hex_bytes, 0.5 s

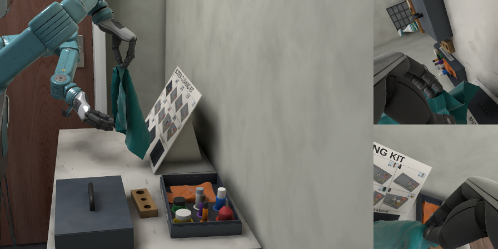R -180 333 1504, 0 100 0, 93 0 -38, 0, tips 14 38 124, 18 50 125, 5 46 124. L -229 535 1535, 92 40 4, -4 0 100, 39, tips 15 -20 125, 21 -74 125, 4 -74 125. Base. Camera 665, 1 33 95, 100 -3 0

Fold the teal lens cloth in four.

800800800800800800FFF800800800800800800800800800748859894800800800967800800800800800800800800800800800800
